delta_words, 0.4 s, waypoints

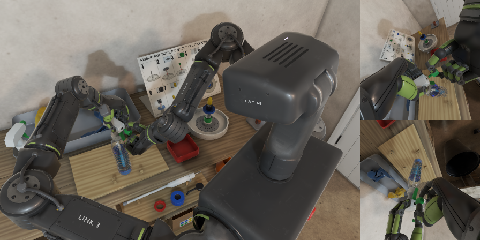R -169 609 592, -82 8 57, -3 98 -19, 6, tips 16 32 107, 19 60 109, 6 46 63, -10 43 56, -22 42 51. L -198 606 618, -1 100 0, -64 -1 -77, 22, tips 16 -27 124, 22 -64 125, 4 -63 125, -11 -62 122, -27 -61 109. Base. Camera 1694, 1 68 73, 100 -1 0

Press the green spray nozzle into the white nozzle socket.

R left 7 down 1 away 5 tipnear 1 close 6t502518490i503480487m500499501r500500500l500500500 L right 0 tipaway 0 close 15t500467487i498520492m501510496r500504499l501502499 B500500500
